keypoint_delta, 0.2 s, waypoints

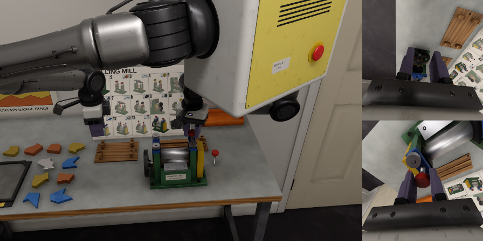R 34 628 833, 2 100 -1, -95 2 30, 26. L -266 581 788, 0 100 0, -14 0 99, 31. Base. Camera 830, 0 57 82, 100 1 0

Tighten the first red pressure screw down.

R500501499471500500530499500 L500500500501500501501500501 B500501500
